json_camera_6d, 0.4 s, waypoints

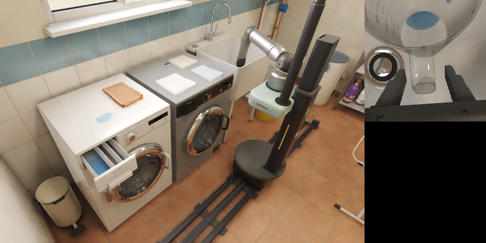R 540 -456 2134, 12 41 91, 96 19 -21, 55. Base. Camera 1652, 1 -77 -64
{"arm": {"position": [0.540, -0.456, 2.134], "rotation": [0.255, -0.894, 0.367, 0.960, 0.189, -0.208], "gripper": 0.055}, "base": [0.000, 0.000, 0.000]}

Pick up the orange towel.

{"arm": {"position": [0.514, -0.535, 2.021], "rotation": [0.183, -0.906, 0.383, 0.980, 0.137, -0.144], "gripper": 0.055}, "base": [0.000, 0.000, 0.000]}
